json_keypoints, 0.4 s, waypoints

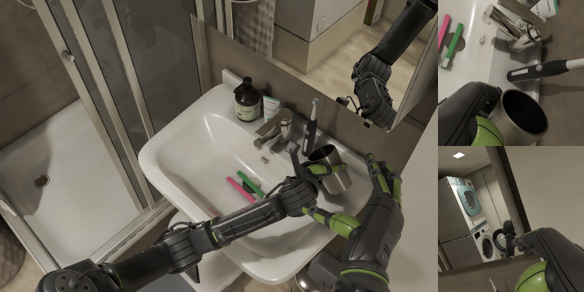R 449 6 1320, 39 82 -41, 91 -26 34, 96, tips 15 -12 123, 21 106 124, 4 106 125, -13 107 122, -28 104 102. L 686 138 975, 92 -27 -29, -1 -73 68, 60, tips 15 -11 124, 21 -86 126, 4 -87 125, -12 -87 121, -27 -82 109. Camera 133 -117 1853, 37 46 -81, 71 -70 -7
{"right": {"points": [401.8, -92.6, 1369.8, 396.0, 21.2, 1300.6, 501.0, -8.9, 1339.7], "thumb": [14.9, -12.0, 123.1], "index": [21.1, 105.6, 124.2], "middle": [3.9, 106.3, 125.3], "ring": [-12.6, 106.7, 121.6], "little": [-28.1, 104.3, 102.2]}, "left": {"points": [575.9, 170.7, 1009.3, 685.7, 108.2, 1002.2, 686.2, 167.2, 947.5], "thumb": [15.1, -11.0, 124.1], "index": [20.9, -86.1, 125.6], "middle": [4.3, -86.6, 125.3], "ring": [-12.2, -87.1, 121.4], "little": [-27.5, -82.4, 109.5]}}

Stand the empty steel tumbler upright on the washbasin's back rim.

{"right": {"points": [401.6, -92.9, 1369.8, 395.9, 20.9, 1300.6, 500.9, -9.1, 1339.8]}, "left": {"points": [592.8, 151.2, 1017.7, 700.2, 93.0, 993.9, 705.4, 151.8, 964.7], "thumb": [15.8, -44.0, 117.1], "index": [20.3, -70.2, 124.6], "middle": [4.7, -71.1, 122.6], "ring": [-12.2, -80.4, 121.6]}}
